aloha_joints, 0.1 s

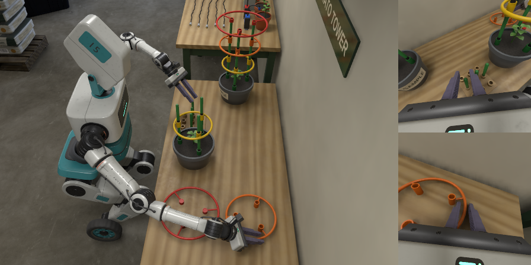R joints 57 38 -23 35 -108 49 -44, 744 -490 19, 76 16 -63, 22 -98 1, 25. L joints 73 88 -69 137 -103 49 22, 452 240 159, 62 -39 -69, -53 -85 0, 30. Torso joints 116. Base. Camera 507 -1111 1333, -1 68 -73, 100 1 -1
[1.277, 1.540, -1.204, 2.383, -1.795, 0.851, 0.379, 0.23, 0.990, 0.655, -0.403, 0.604, -1.891, 0.852, -0.767, 0.19, 0.116, 0.000, 0.000, 0.000]

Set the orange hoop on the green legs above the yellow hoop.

[1.277, 1.540, -1.204, 2.383, -1.795, 0.851, 0.379, 0.23, 0.989, 0.655, -0.404, 0.606, -1.892, 0.852, -0.765, 0.00, 0.116, 0.000, 0.000, 0.000]
